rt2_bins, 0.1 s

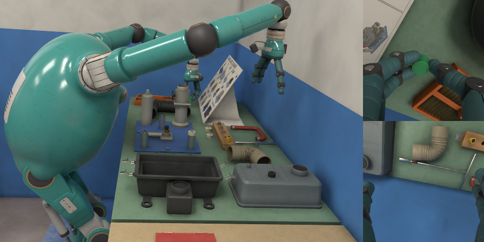R 589 -362 302, 0 0 -100, 0 100 0, 126, tips 0 -75 146, 12 74 147, -12 74 147. L 599 333 60, 0 0 -100, -97 -25 0, 10, tips 0 13 144, 12 -12 145, -12 -16 146. Base. Camera -126 -1424 572, 35 88 -32, 94 -34 7

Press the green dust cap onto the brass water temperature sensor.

0 128 128 128 128 128 128 0 128 128 128 128 128 128 128 128 128 124 123 150 128 127 123 254 128 128 128 128 128 128 128 128 128 128 128 128
